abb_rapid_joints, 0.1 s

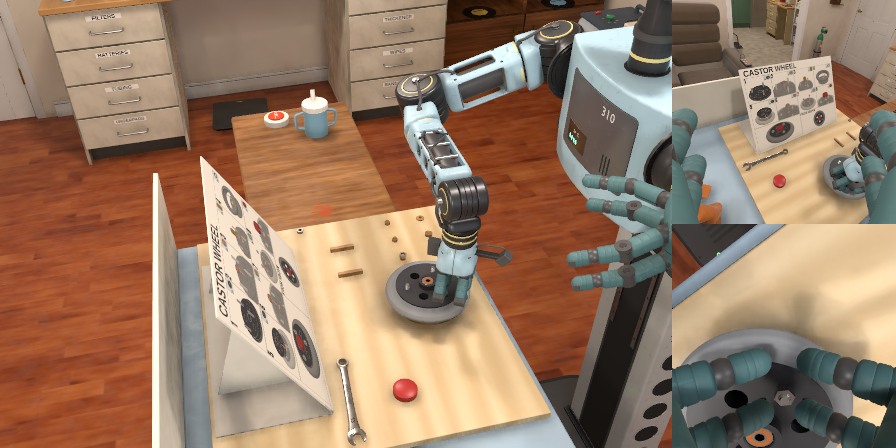R joints 74 11 -91 101 73 -89 32, 361 43 63, 0 0 -100, 53 85 0, 13, tips 19 -15 109, 19 15 109, -19 15 109, -19 -14 109. L joints -4 48 72 134 -68 91 -90, 334 346 445, 78 -56 -27, -55 -83 11, 112, tips 19 66 131, 19 -66 131, -19 -66 131, -19 66 131. Torso joints 740. Base. Camera 721 883 942, -14 -78 -62, -98 21 -4
T_ROB_R: MoveAbsJ [73.5,11.3,-91.3,101.0,73.2,-88.5,32.1], vmax, fine, tool0;
T_ROB_R: g_MoveTo 13.3;
T_ROB_R: Set_thumb [18.6,-14.6,108.8];
T_ROB_R: Set_index [18.6,14.9,108.6];
T_ROB_R: Set_middle [-18.6,14.5,108.9];
T_ROB_R: Set_ring [-18.6,-14.3,109.2];
T_ROB_L: MoveAbsJ [-3.7,48.1,72.4,134.4,-67.8,90.5,-89.8], vmax, fine, tool0;
T_ROB_L: g_MoveTo 111.7;
T_ROB_L: Set_thumb [18.6,66.1,131.0];
T_ROB_L: Set_index [18.6,-66.1,131.0];
T_ROB_L: Set_middle [-18.6,-66.1,131.0];
T_ROB_L: Set_ring [-18.6,66.2,131.0];
Set_torso [739.9];
Set_base [0.0,0.0,0.0];

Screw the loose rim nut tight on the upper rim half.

T_ROB_R: MoveAbsJ [75.2,13.2,-93.8,102.9,74.4,-86.3,-0.7], vmax, fine, tool0;
T_ROB_R: g_MoveTo 13.6;
T_ROB_R: Set_thumb [18.6,-14.4,108.7];
T_ROB_R: Set_index [18.6,15.7,108.7];
T_ROB_R: Set_middle [-18.6,15.0,108.8];
T_ROB_R: Set_ring [-18.6,-14.6,108.5];
Set_base [-0.1,0.1,0.0];
